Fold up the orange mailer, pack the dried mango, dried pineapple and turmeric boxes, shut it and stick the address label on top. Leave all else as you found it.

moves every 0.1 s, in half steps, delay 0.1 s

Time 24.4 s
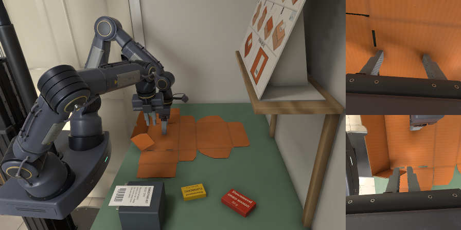C528 R472620466500599515600500498014e432550391 L480648503491600501495500400079e431536522

R586534413469490500500
R582550417479494500500
R575566425
R571576432496500498503e536552480
R550582454499500498500
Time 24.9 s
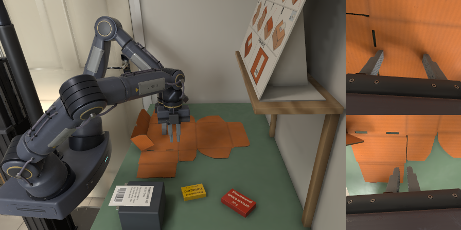C528 R496632443498600493600502505014e442562393 L480648503491600501495500400079e431536522

R527578479
R509568495
R502550499
R500526503
hold
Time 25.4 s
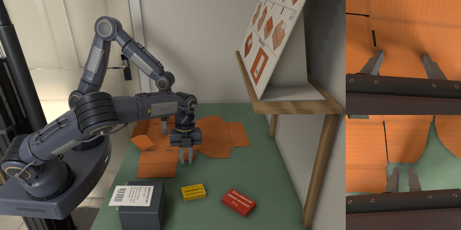C528 R501649438499600492600502505017e447568392 L480648503491600501495500400079e431536522

R498502501
hold
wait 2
R500500513
R501500520
R501500520
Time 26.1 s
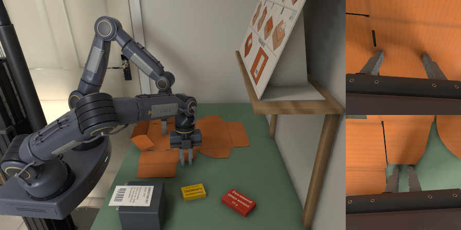C528 R501649439499600492600501505017e447568393 L480648503491600501495500400079e431536522

R499498511502500499500
R501496510502498487500
R501494510503498473500
R499490511503500463500
R498488513503506463500
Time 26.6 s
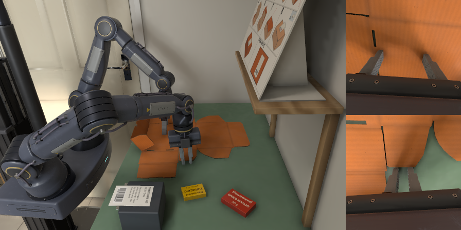C528 R502648440507599492600493505017e445566393 L480648503491600501495500400079e431536522

R496488511503518476500
R495486512505526490500
R496478514513520497500
R498468523524508500500e487498469
R499460535538498504500e491508452
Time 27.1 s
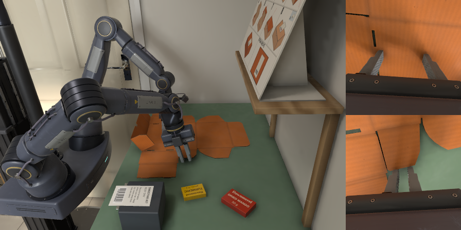C528 R501645441524597493596476489017e439558390 L480648503491600501495500400079e431536522

R500458552544494512500e498520454
R501460572540488519500e518534482
R505472583527482522500
R506486581513486515500
R505502583
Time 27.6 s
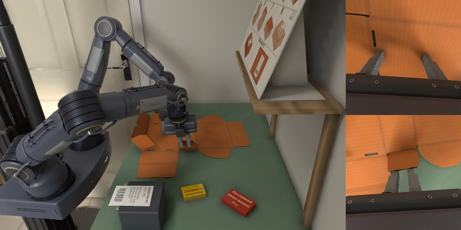C528 R502636455509597522599492493017e444566389 L480648503491600501495500400079e431536522

R501524572
R502540564 L494520502
R501550544
R501548528
R500530513
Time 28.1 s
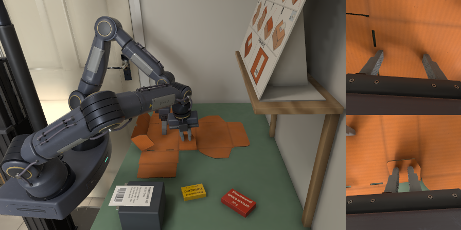C528 R503643470508597523600494494017e449570398 L480648503491600501495500400079e431536522

R500506503500500500517 L494516502500502503496
R500474500 L494492500
R496444501500500500535 L493460501500504503488
R474422506497500500500e482466500 L494424505496514498500
R446424514493500504540 L492406515493528495484
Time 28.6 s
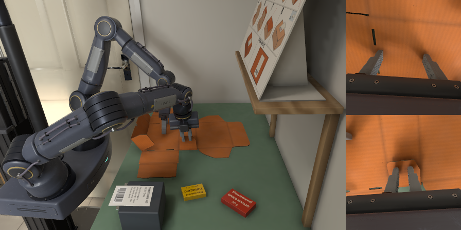C528 R503642471507597523600494494018e449569400 L479646503490599501494500400074e429536523

R416452527485500507540 L490418525489544491500
R402486539482500510540 L488442532488554489491
R408512550485500507529 L487452534487560490500
R429530555490500506500 L486452533487560490487
R452550554 L485454534487560488500
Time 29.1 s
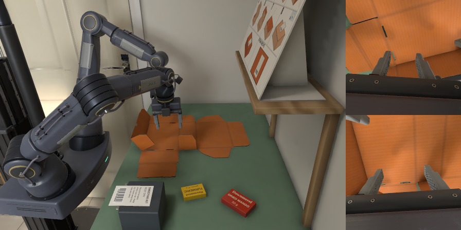C528 R482633481502599511600498494090e444560409 L477626511496600493452492413043e410532535

R471564549 L481460540488560486486
R487562527e521530524 L473474549490560485500
R493554511 L468486561493560482487
R500540500 L461498568493558480500
R500530497 L456502572495558478490
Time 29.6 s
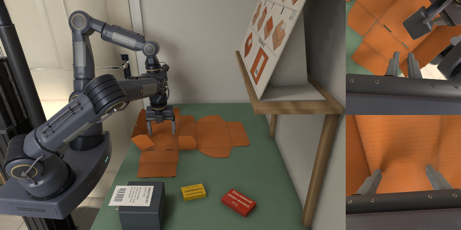C528 R477647489501600510600500495090e448566415 L471619523504599484414495450010e394531540

R499520498 L454504576495560478500
L456510575496560480500
L451532560496552483500
L443558544497542484500
L443582520499526490500
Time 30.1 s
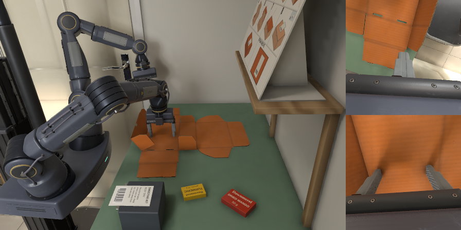C528 R477648489501600510600500495090e448566415 L459623541511596475401510495000e383532541

L449594499
L458586488500504500500
L468566490
L482536494
hold
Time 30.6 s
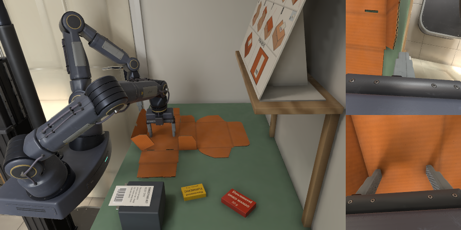C528 R477648489501600510600500495090e448566415 L448644541512596473401514504000e389531540

hold
hold
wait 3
L502500499
hold
hold
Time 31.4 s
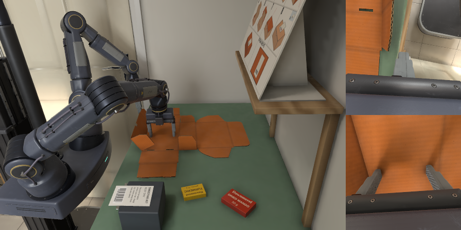C528 R477648489501600510600500495090e448566415 L448644541512596473401513504000e389531540

hold
L502504477500498500500
L509506458
L528496465503498503500
L551478488502500506500
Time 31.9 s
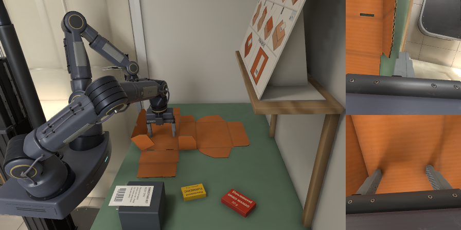C528 R477648489501600510600500495090e448566415 L449645535512596473401513503000e391531540

L566466491501502510500
L568464478499502511500
L561468458501502510500
L554472440501502510500
L537484426499500508500
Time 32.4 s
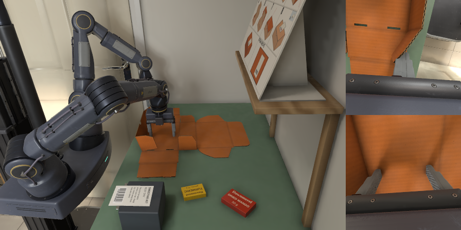C528 R477648489501600510600500495090e448566415 L465638529503597475400504505000e404531538

L518496419500500506500
L494510419500500503500
L476520423
L465526441
L463522463
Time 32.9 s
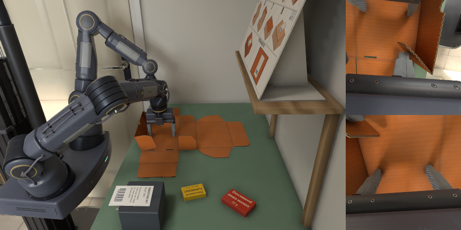C528 R477648489501600510600500495090e448566415 L466639510499597475400500505000e408531536

L474514482
L489500493
L503468503
L508434506500500500510
L516404513500500500508
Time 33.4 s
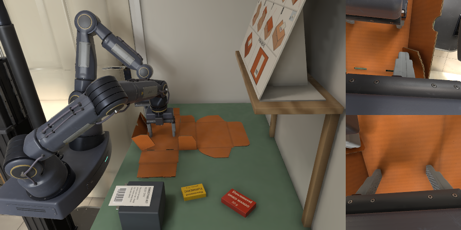C528 R477648489501600510600500495090e448566415 L462639507499597475400500505000e406531536

L527394519504502502513
L555424540516506500500
L583464560530510498500
L602500573538512499500e589500453
L606516578538512499500e599506447
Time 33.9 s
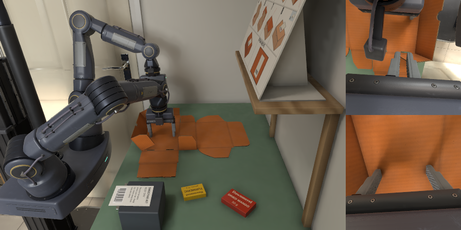C528 R477648489501600510600500495090e448566415 L473620515499599485400500508013e403531537

L602534576530510498500
L594552573520506499500
L587568571
L576576561504502499503
L555582543
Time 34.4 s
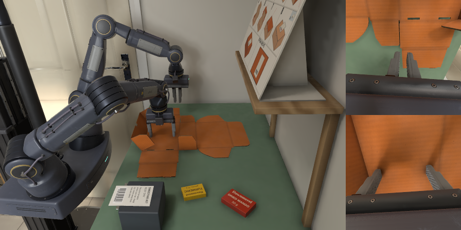C528 R477648489501600510600500495090e448566415 L498629533499600507401498515013e429536527

L535584523
L515572505500500497500
L503554500
L499528498
hold
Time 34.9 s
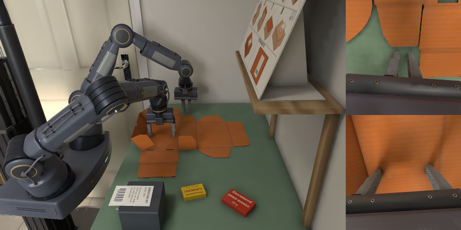C528 R477648489501600510600500495090e448566415 L506649539499600507401498515016e443545527

hold
L498500489
L499498477
L497498479
L499498490500500497500
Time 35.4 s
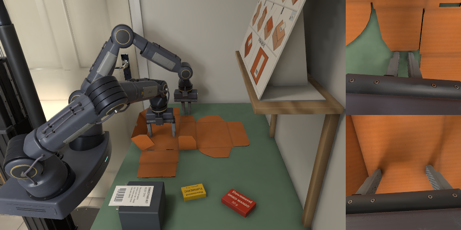C528 R477648489501600510600500495090e448566415 L506649537500600508401498515016e443545526

R499520498 L498496491497500487500
L498492491494502474500
L498490491493500464500
L497490490494494465500
L497490490496482477500
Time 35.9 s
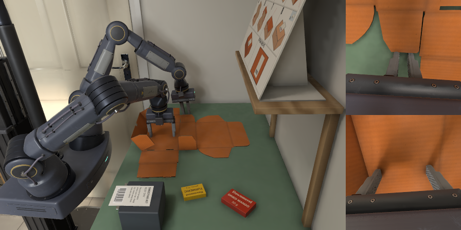C528 R477648489501600509600500495090e448566415 L506648537518598506403518514016e434539529

L495488488495474491500
L495480485487480500500
L496470480476492502500
L497462466462500508500
L496456449456506516500e496506529
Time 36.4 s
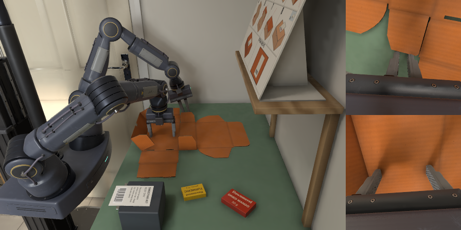C528 R477648489501600509600500494090e448566415 L506643536524597499403524498015e430538532

L496460430464514523500
L497472416477518525500
L497486416489514518500
L495502417
L494524426
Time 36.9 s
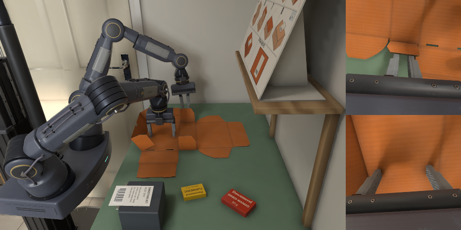C528 R477648489501600510600500494090e448566415 L506636520506597476400507503016e434540532

L495540436
L495548457
L497548471
L497532487
L499506496500500500515
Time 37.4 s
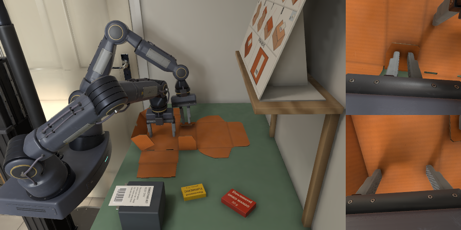C528 R477648489501600510600500494090e448566415 L505646506506597476400507504016e439542527

L498474501
L500444506500500500536
L501414510
L500404513503500500540
L498424520508500503532
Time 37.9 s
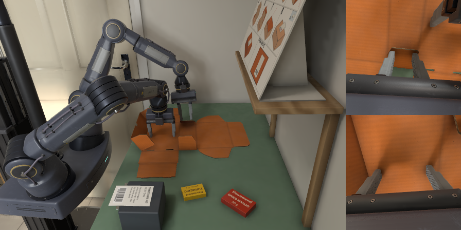C528 R477648489501600510600500494090e448566415 L505634507506597476400507504048e433538528

L498454525515500508538
L499478527518500511500
L499490527519500510521
L498496528519502510500e513504478
L497500527519502510500
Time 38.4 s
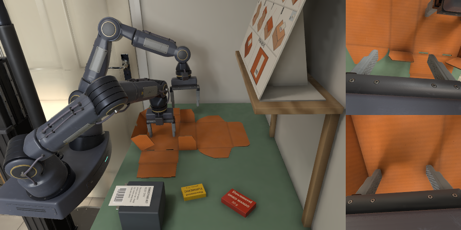C528 R477648489501600510600500494090e448566415 L505625514499599490400499505105e433538525

L498514520516500507500
L499534517512500505500
L498552510
L498560504
L498560501
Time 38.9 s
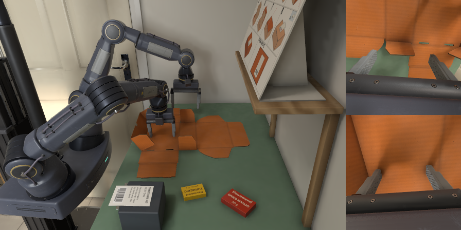C528 R477648489501600510600500494090e448566415 L505631518493600500400493505105e437540522

L499552498
L499530498
L499512498
hold
hold
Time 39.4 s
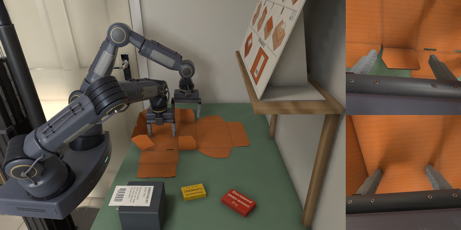C528 R477648489501600510600500494090e448566415 L505642518493600500400493505105e442543522

L489498499501500502500
L479496500
L476486500
L479478500501500502500
L479470500
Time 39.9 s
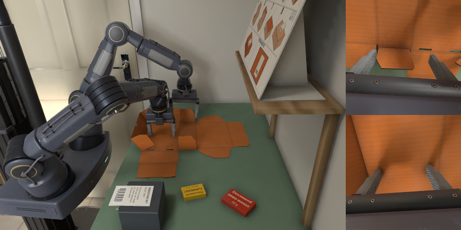C528 R477648489501600510600500494090e448566415 L501640518493600501400493505106e438541522

L474468501501500504500
L467468502
L462468501500500506500
L454474502501502507500
L451478505501500510500
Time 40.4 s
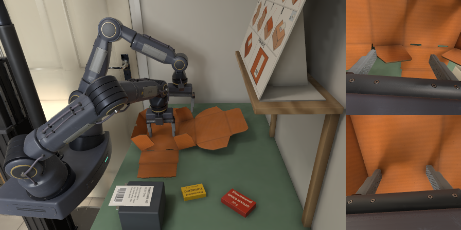C528 R477648489501600510600500495090e448566415 L496633518492600501400492505107e432537524

L447484506
L446490507499500508500
L443498507501500510500
L444504506502500511500
L443512504502500511500
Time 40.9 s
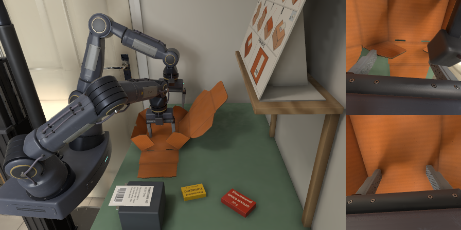C528 R477648489501600510600500495090e448566415 L486627519490600501401490505106e423534528

L452518502501500510500
L463522503500500506500
L476524502500500500491
L489524502
L498524501501500504476
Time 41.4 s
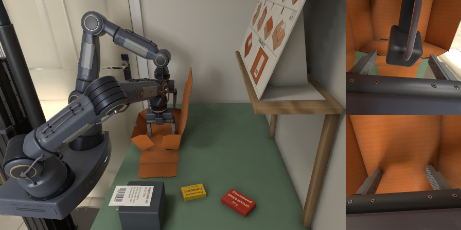C528 R477648489501600510600500495090e448566415 L476629520492600501400492505105e414532531

L508524501
L511522501500500503474
L514522501499500496500
L514520501499500490491
L514522501501498489500
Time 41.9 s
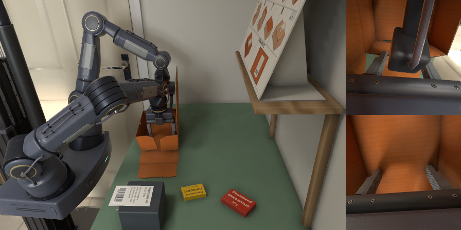C528 R477648489501600510600500495090e448566415 L479631520495600500400495506057e416532531

R500516497 L513522500500498487500
R499490496499502498500
R498458494499502496488 L504522502500500500500
R499414493501500492500 L503522500
R497390487501502492468
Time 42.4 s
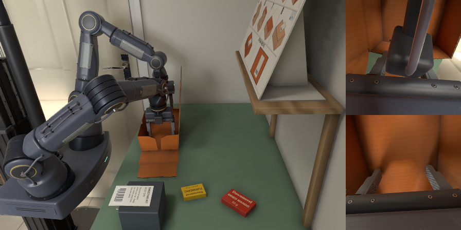C528 R477643488502600509600498495090e445561414 L481631520504600500400504505055e413532532

R492392470499514493500e457448468
R489410447499530496460e452448457
R486438420497548497472e448450445
R485462405497558500471
R483478394497564503500
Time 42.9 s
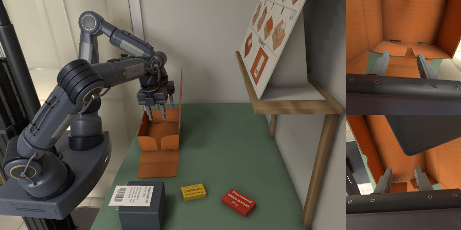C528 R474620475510599507595493470032e431548401 L481631520505600500400505505055e413532532

R484484395497562503488
R488494394497564503500
R493506396497562505496
R498524396498562507500
R502538398498562507493
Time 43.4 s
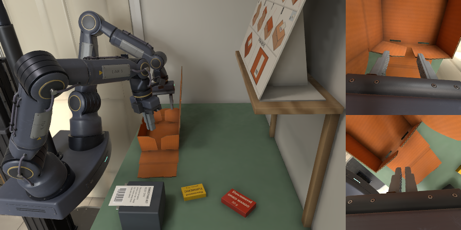C528 R471618448509600499565494424007e417540389 L481631520505600500400505505055e413532532

R508552398499562508500
R512562400498562510500
R514570406499556508500
R512572421499546508500e518520474
R507574449500530506500
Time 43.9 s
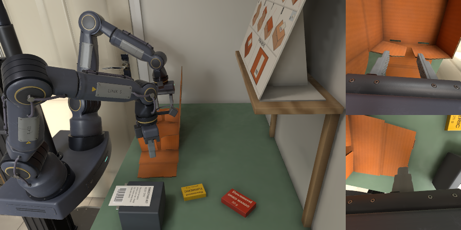C528 R473631425501600496522496403000e416541384 L481631520505600500400505505055e413532532

R505574475500516503500
R502564493
R502548499
R501526502
hold
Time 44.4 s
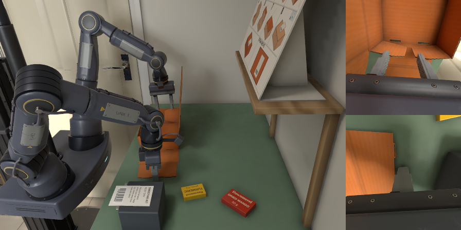C528 R474649418498600497507497400000e423547382 L481631520505600500400505505055e413531532

hold
R502502514 L500524500500500497481
R504500523500498500500 L500526500499498490500
R504500523500496500500 L498528501500498487500
R502498511500498497500 L496528501498498489500
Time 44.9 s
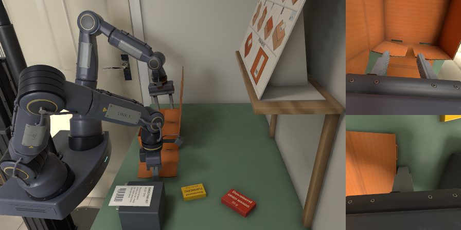C528 R474649420498600496508497400000e424547383 L481631520510600500401510505054e411531533

R502496509503498476500 L498520501498498491500
R504490507505498454500
R504486507505498441500
R502482509503502439500
R498480510505518459500
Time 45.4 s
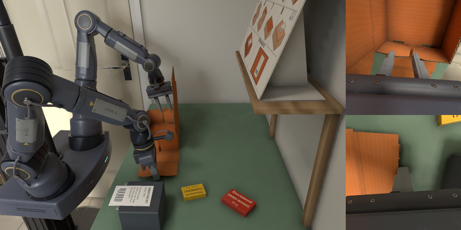C528 R475648420524597497507495400000e414541384 L481632520517598500402517504035e408531535

R498478513506532479500e480482523
R499474514513526494500e483492499
R501468517524512500500e472496477
R500462521535500510500e465504456
R502462527544496518500
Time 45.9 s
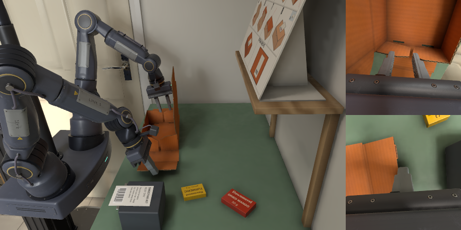C528 R474641422540592502489506401000e404536384 L481632520517598500402517503035e408531535

R503470534549490527500
R504480539550484531500
R502488546550476534500
R502494548547474531500
R500504550535480523500
